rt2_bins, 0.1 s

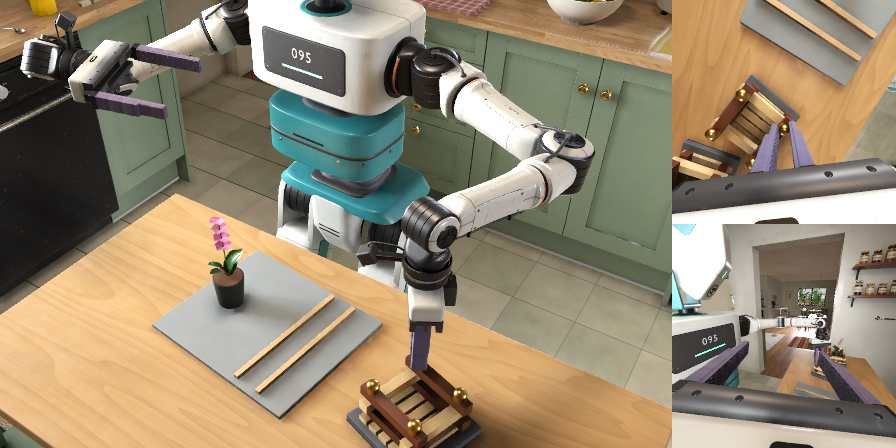R 412 -54 383, -37 93 -7, 93 35 -13, 128. L 446 469 94, 0 0 -100, -82 -57 0, 19. Base. Camera 1130 837 952, -62 -48 -61, -61 80 -1

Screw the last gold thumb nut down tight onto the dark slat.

0 128 128 128 128 128 128 0 128 128 128 128 128 85 227 128 128 128
